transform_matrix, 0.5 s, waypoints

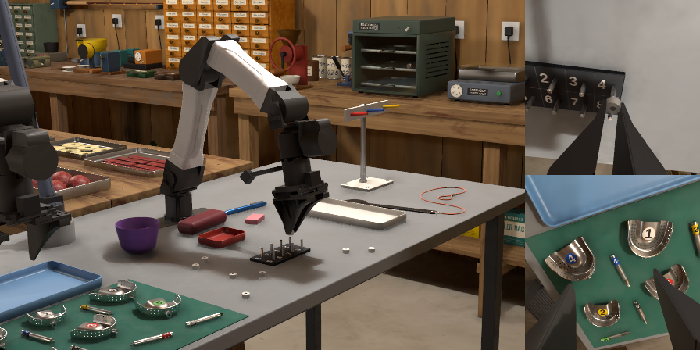R 399 -295 119, 5 2 -100, -2 100 2, 75. L 413 316 42, 20 0 -98, -2 100 -1, 13. Camera 1638 -897 549, -71 66 -22, 68 73 -2
right matrix: -0.999 -0.017 0.050 0.399 -0.016 1.000 0.017 -0.295 -0.050 0.016 -0.999 0.119; gripper: 0.075
left matrix: -0.980 -0.021 0.197 0.413 -0.022 1.000 -0.002 0.316 -0.197 -0.007 -0.980 0.042; gripper: 0.013

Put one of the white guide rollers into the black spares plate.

left matrix: -0.984 -0.021 0.176 0.412 -0.022 1.000 -0.006 0.315 -0.176 -0.009 -0.984 0.033; gripper: 0.003
